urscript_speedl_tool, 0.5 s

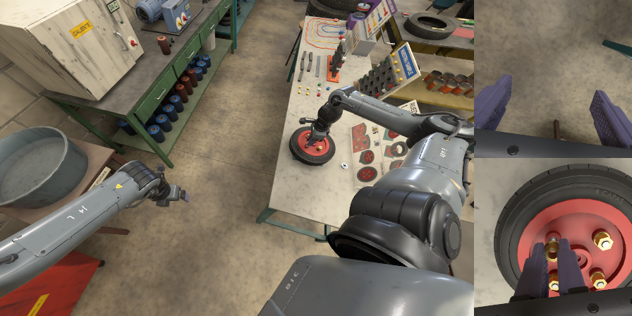R 389 703 475, 0 100 0, 16 0 99, 16. L -257 657 160, 3 100 3, 100 -3 2, 94. Base. Camera 817, 0 88 47, 100 0 0

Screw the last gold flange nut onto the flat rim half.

speedl(in_tool([-0.001, 0.000, 0.016, 0.00, 0.00, 0.00]), a=5) # right
rq_move(255) # right
speedl(in_tool([0.000, 0.000, 0.000, 0.00, 0.00, 0.00]), a=5) # left
rq_move(0) # left
set_base([0.000, 0.000, 0.000])
